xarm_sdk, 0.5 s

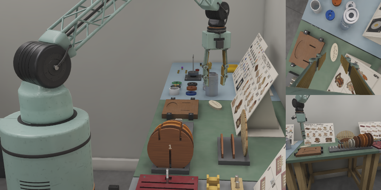R 801 -572 115, -1 2 -100, 30 -95 -2, 68. Base. Camera -1321 -517 700, 95 13 -29, 13 -99 -3
arm.set_servo_cartesian([800.6, -571.6, 115.4, -178.7, 0.1, 17.7])
arm.set_gripper_position(328)
base.move(0.0, 0.0, 0.0)

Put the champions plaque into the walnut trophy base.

arm.set_servo_cartesian([800.0, -577.8, 75.0, -179.9, -0.1, 17.9])
